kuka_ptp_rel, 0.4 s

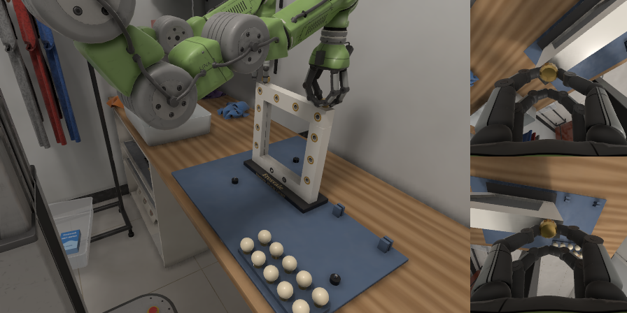R joints -7 32 68 12 121 146 -152, 626 -132 1136, 0 0 -100, 18 -98 0, 19, tips 19 -17 145, 18 17 145, -18 5 139, -18 -4 139. L joints -5 31 58 28 109 160 165, 627 152 1135, 0 0 -100, -63 -78 0, 19, tips 18 17 145, 18 -17 146, -18 -5 141, -18 4 140. Torso joints 803. Base. Camera 40 -646 1391, 46 74 -50, 86 -52 2

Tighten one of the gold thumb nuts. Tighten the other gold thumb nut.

R: PTP_REL {A1 -1.44, A2 1.09, A3 -8.31, A4 10.87, A5 -7.21, A6 8.20, A7 40.44}
R: GRIP(3.8)
L: PTP_REL {A1 0.69, A2 3.30, A3 0.82, A4 -7.59, A5 9.29, A6 -10.56, A7 -37.25}
L: GRIP(3.9)
L: SET_thumb({thumb_x 0.0, thumb_y -0.8, thumb_z -1.5})
L: SET_index({index_x 0.0, index_y 2.1, index_z -3.1})
L: SET_middle({middle_x 0.0, middle_y 1.6, middle_z -1.1})
L: SET_ring({ring_x 0.0, ring_y -0.9, ring_z -1.0})
